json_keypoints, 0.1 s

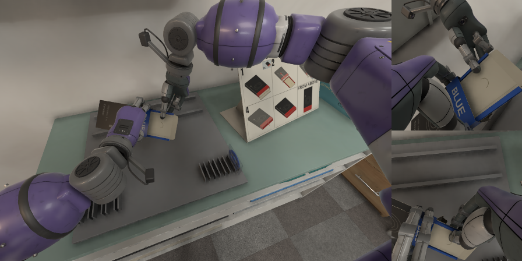R 522 -46 163, -40 54 -74, 65 -40 -65, 0, tips 15 42 124, 23 53 125, 7 52 125, -10 43 56. L 527 21 147, 69 -11 -72, -63 40 -67, 84, tips 15 1 125, 23 -98 126, 6 -97 126, -10 -44 56. Base. Head -19 49. Camera 166 -25 490, 62 -21 -76, -32 -95 0
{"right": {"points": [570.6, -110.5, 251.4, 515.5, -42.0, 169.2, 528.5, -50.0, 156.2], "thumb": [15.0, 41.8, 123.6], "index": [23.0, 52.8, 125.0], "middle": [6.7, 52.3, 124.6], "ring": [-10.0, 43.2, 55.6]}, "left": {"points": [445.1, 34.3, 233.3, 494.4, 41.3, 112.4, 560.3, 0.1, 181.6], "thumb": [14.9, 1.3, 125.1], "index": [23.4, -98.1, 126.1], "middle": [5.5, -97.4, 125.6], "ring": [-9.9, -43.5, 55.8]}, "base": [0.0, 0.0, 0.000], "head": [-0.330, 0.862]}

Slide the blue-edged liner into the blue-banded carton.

{"right": {"points": [571.9, -107.1, 251.3, 517.2, -38.4, 168.9, 530.3, -46.4, 156.0], "thumb": [16.2, 60.6, 115.7], "index": [21.5, 45.3, 121.9], "middle": [5.4, 42.3, 119.2], "ring": [-9.9, 43.3, 55.6]}, "left": {"points": [444.9, 34.1, 233.5, 499.0, 38.1, 117.6, 555.3, 2.9, 176.9], "thumb": [14.9, -5.7, 125.1], "index": [23.2, -94.2, 127.0], "middle": [6.5, -93.5, 125.7], "ring": [-9.9, -43.6, 55.8]}, "base": [0.0, -0.1, 0.000]}
